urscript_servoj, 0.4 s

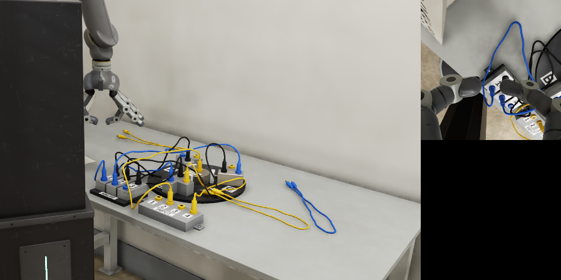R joints 32 20 -10 138 2 26 49, 326 -229 193, 0 0 -100, -24 -97 0, 23, tips 0 -24 158, 30 124 157, 0 22 160, -30 123 159. Torso joints 881. Base. Camera -1227 84 636, 87 -39 -30, -39 -92 6
servoj([0.5549, 0.3427, -0.1660, 2.4135, 0.0311, 0.4551, 0.8466])
rq_move(217)
set_thumb([0.000, -0.024, 0.158])
set_index([0.030, 0.124, 0.157])
set_middle([0.000, 0.022, 0.160])
set_ring([-0.030, 0.123, 0.159])
set_torso([0.881])
set_base([0.000, 0.000, 0.0000])

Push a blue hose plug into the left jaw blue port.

servoj([0.5576, 0.3433, -0.1653, 2.4139, 0.0323, 0.4543, 0.8441])
set_ring([-0.030, 0.126, 0.155])
set_base([0.014, -0.001, -0.1576])
